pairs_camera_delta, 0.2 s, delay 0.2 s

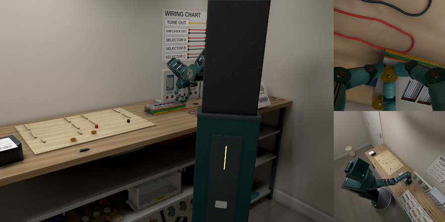R 100 -68 1752, -2 96 29, -92 10 -38, 17, tips 0 -17 151, 14 8 151, -16 9 151. Base. Camera 503, 2 -96 -29

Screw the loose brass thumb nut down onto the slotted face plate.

position x=-1 y=-1 z=+1 rotation rx=-0.3 ry=+21.2 rz=+6.4 grip=+3 thumb thumb_x=+0 thumb_y=-1 thumb_z=+0 index index_x=+2 index_y=+1 index_z=+1 middle middle_x=-1 middle_y=+0 middle_z=+1 | base forward=+0 left=+0 turn_left=+0.0
